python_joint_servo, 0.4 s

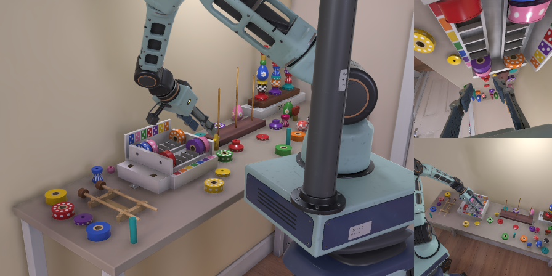R joints -57 49 -39 107 -26 40 116, 530 34 126, 27 -65 -71, 92 38 0, 57. Torso joints 379. Base. Camera -613 630 591, 82 -44 -36, -47 -88 1
arm.servo_j([-0.998, 0.855, -0.686, 1.861, -0.449, 0.690, 2.028])
arm.gripper.move(0.057)
torso.move(0.379)
base.move(0.000, 0.000, 0.000)

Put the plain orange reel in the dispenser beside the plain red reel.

arm.servo_j([-0.863, 0.862, -0.761, 1.956, -0.513, 0.481, 1.959])
arm.gripper.move(0.069)
